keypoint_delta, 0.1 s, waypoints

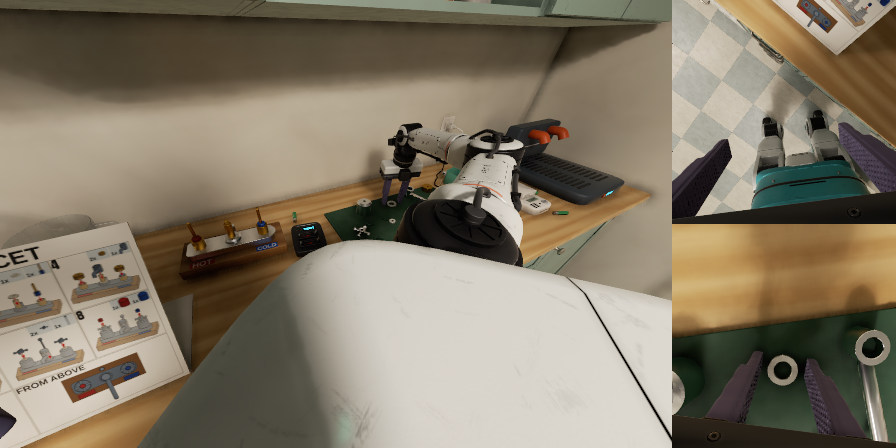R 213 471 717, -2 99 15, 99 0 16, 51. L -231 171 -38, 0 100 0, 32 0 95, 128. Base. Head -71 39. Camera 495, 0 63 77, 100 0 0

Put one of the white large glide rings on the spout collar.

R499499501539500504463500492 L500500500 B500500500 E503500
